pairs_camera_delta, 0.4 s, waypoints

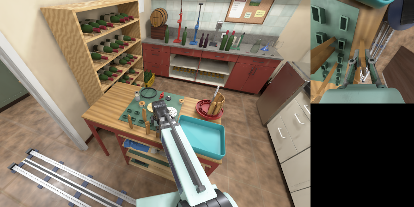R 21 182 872, 1 72 69, -1 69 -72, 13. Base. Camera 828, 0 -73 -69

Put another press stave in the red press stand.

position x=+4 y=-45 z=-39 rotation rx=+0.0 ry=+0.4 rz=+0.3 grip=-13 | base forward=+0 left=+0 turn_left=+0.0
